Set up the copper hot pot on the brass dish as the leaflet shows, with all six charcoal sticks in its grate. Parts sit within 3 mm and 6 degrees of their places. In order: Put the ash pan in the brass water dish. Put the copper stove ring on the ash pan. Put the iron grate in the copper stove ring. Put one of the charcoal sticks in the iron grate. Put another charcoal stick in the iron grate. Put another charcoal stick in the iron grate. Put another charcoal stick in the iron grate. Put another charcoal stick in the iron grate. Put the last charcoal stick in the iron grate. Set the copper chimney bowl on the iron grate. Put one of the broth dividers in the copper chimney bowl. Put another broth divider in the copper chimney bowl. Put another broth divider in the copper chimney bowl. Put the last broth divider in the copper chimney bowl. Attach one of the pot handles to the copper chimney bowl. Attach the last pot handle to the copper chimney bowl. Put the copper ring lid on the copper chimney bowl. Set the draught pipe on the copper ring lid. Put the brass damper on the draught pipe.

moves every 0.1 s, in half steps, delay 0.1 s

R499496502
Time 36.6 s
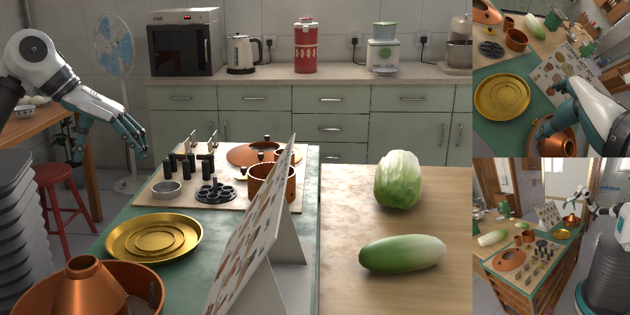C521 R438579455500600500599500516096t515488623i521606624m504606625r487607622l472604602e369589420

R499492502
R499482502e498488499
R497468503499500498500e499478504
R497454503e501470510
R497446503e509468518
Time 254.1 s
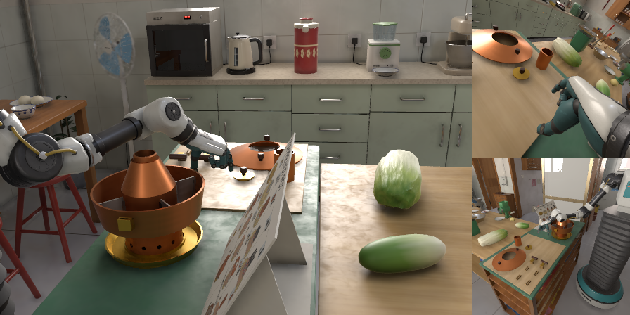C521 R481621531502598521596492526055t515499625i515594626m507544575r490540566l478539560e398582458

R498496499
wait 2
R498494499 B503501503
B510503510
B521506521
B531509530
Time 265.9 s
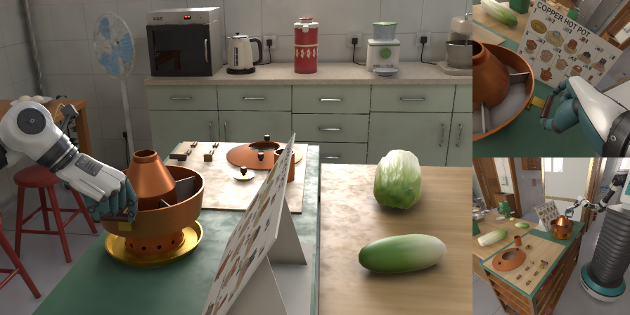C521 R441605441504598521598501481034t515513624i515578625m507545563r490543556l478541551e358586385

R499508502
R499508502
R499508502
R499510502
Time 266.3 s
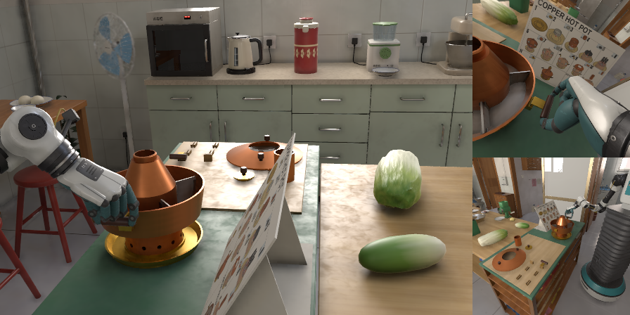C521 R441607441504598521598500481034t515513624i515578625m507545563r490543556l478541551e357587386

R499510502
R499508502
hold
hold
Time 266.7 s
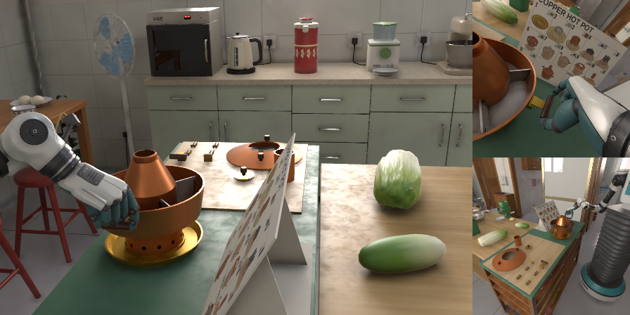C521 R441609441504598521598500481034t515513624i515578625m507545563r490543556l478541551e356587386

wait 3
R499498502
R499498504
hold
hold
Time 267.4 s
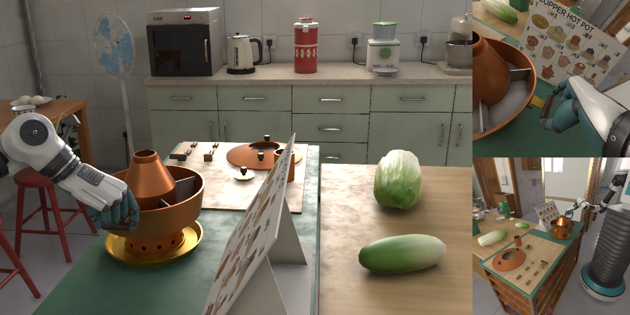C521 R441609441504598521598500481034t515513624i515578625m507545563r490543556l478541551e356587386

hold
Rt501513499i501488499
R501496502t499500500i500499500
R501494502t500498500i500502500
R501490502t500496500i500504500
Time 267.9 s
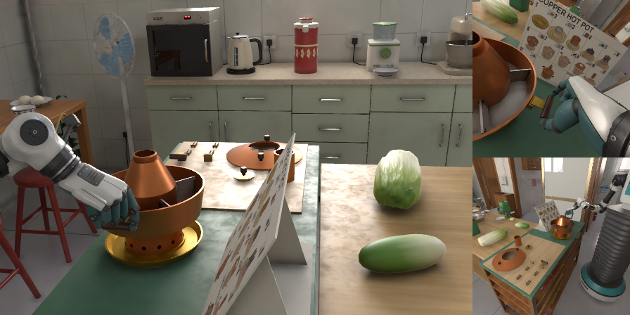C521 R441609441504598521598500481036t514511624i515579625m507545563r490543556l478541551e356587387

R499474502t500491500i500511500m500499503r500499502l500499502
R501456502t501486500i500515500m500499507r500497503l500499504
R518438503496506501500t501491500i500511500m500498507r500498506l500499503
R542430503489512505500m500499507r500499503l501499505
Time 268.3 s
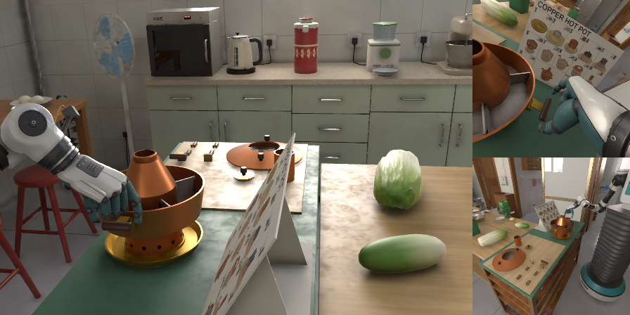C521 R441604441504598521598500481053t514500625i515592625m507544567r490541558l478540554e358586386

R574434504483518507500m500500505r500500502l501499504
R597446504482522509500r500500502l501499504
R607458503482522509500l500500502
R604462502481522507500r500500502
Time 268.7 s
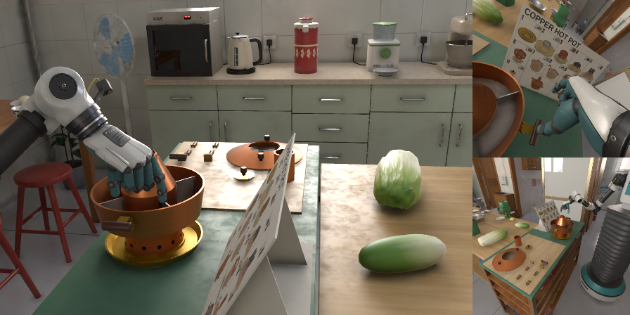C521 R456593441501599511595503469055t515499625i515595625m507543573r490540562l479539559e373584399

R585468501485516504500r500500502l500500501
R564472499488512503500r500500502
R535482498r500500502
R512490499496504499500
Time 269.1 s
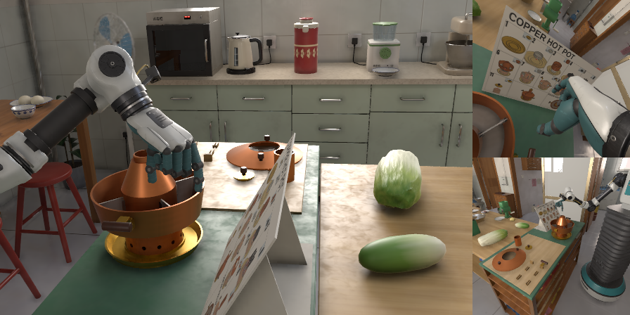C521 R472588441497600502591504459055t515499625i515595625m507543574r490540565l478539560e387577415

Rr500500501
hold
hold
hold
hold
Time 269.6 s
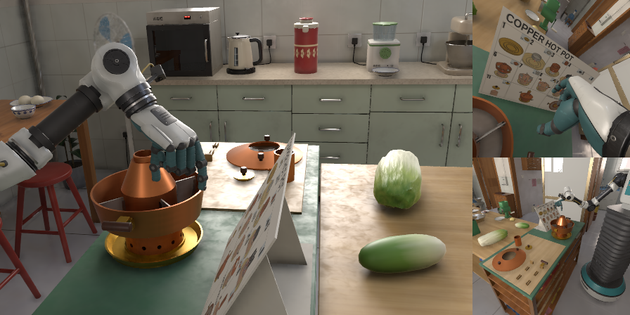C521 R472587441498600501591503458055t515499625i515595625m507543574r490540566l478539560e388576417

R498498499
hold
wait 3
B504502504
B510505512
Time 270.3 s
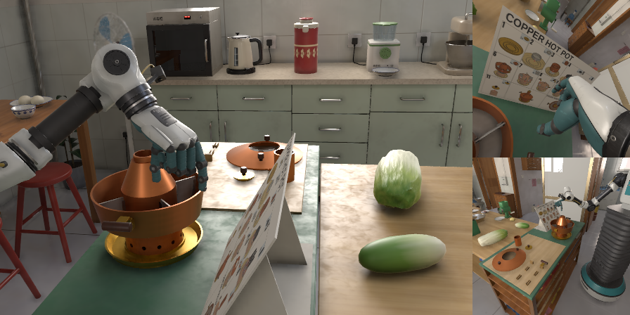C521 R472588441498600501591503458055t515499625i515595625m507543574r490540566l478539560e388576417

B517508521
R500498508500500500500 B524512529
B531515536
B537519544
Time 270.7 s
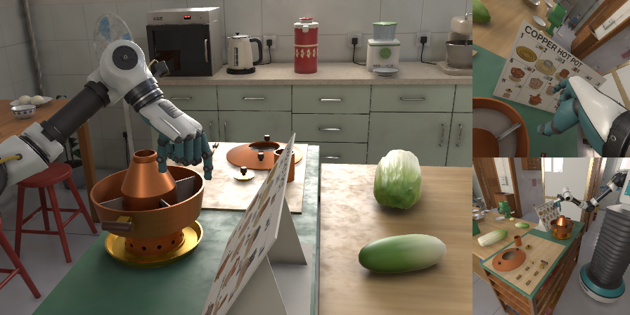C521 R475587455498600501593503463055t515499625i515595625m507543574r490540566l478539560e392576428

B541521549
B545523554
B547525557
B548526558
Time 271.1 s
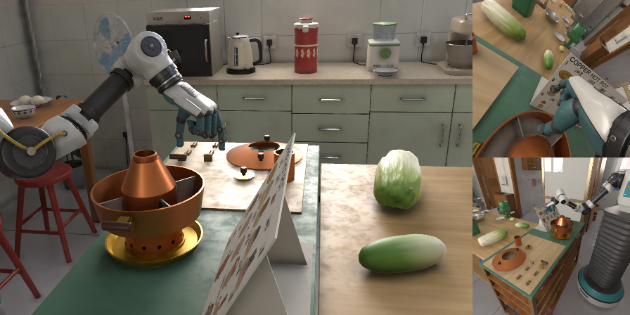C521 R479587495498600501597503476055t515499625i515595625m507543574r490540566l478539560e400576457

B548526558
B547524557
B544523554
B542522551
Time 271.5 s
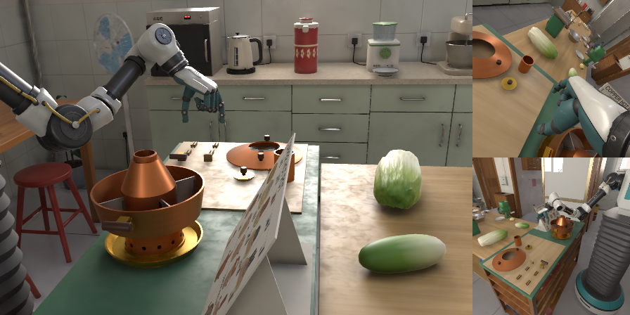C521 R476588545497600500600503492055t515499625i515595625m507543574r490540566l478539560e404576493

B537519544
B533516539
R498496499 B525513531
B519510524
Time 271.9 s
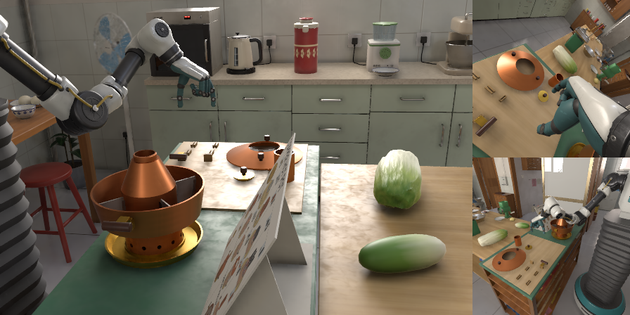C521 R468588583497600500600503505055t515499625i515595625m507543574r490540566l478539560e404576522

B512506514
hold
hold
hold
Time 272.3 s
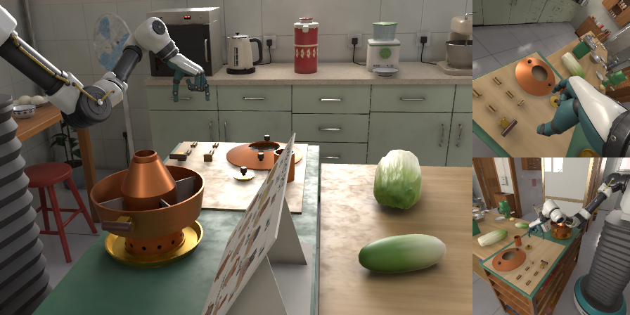C521 R463587597497600500599503510055t515499625i515595625m507543574r490540566l478539560e403576532

hold
hold
R495500504
R488518503496504499500
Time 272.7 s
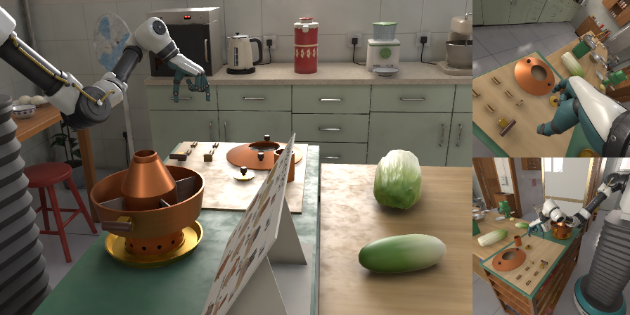C521 R464587596497600500599503510055t515499625i515595625m507543574r490540566l478539560e403576533

R478542504493508498500
R465570508487514499500
R455588509485518498500
R449600512483520499500
